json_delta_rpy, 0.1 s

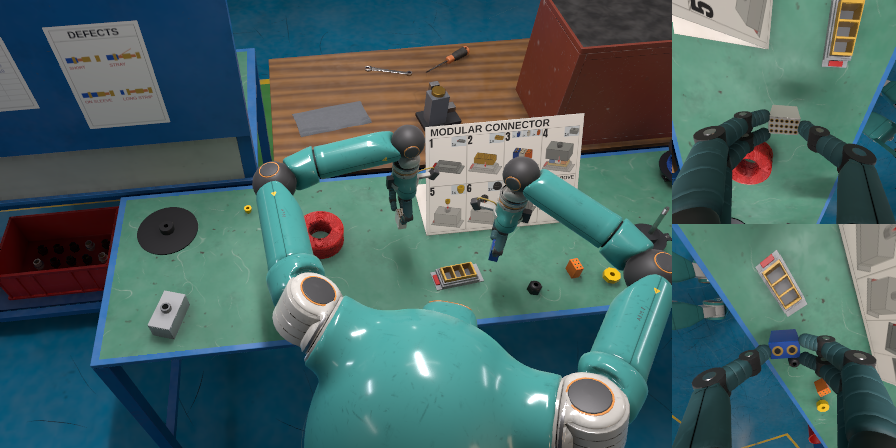R 459 -33 175, 0 0 -100, 99 10 0, 29, tips 0 -23 145, 12 24 146, -12 24 146. L 465 208 171, 0 -1 -100, -81 -58 0, 29, tips 0 23 145, 12 -23 146, -12 -23 146. Base. Camera -396 -25 1221, 57 27 -78, 41 -91 -2

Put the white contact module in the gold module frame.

{"right": {"position": {"x": -2.9, "y": 14.2, "z": -9.3}, "rotation": {"roll": 0.1, "pitch": -0.1, "yaw": 4.3}, "grip": 0.11}, "left": {"position": {"x": -0.7, "y": 8.1, "z": -1.0}, "grip": 0.12}}
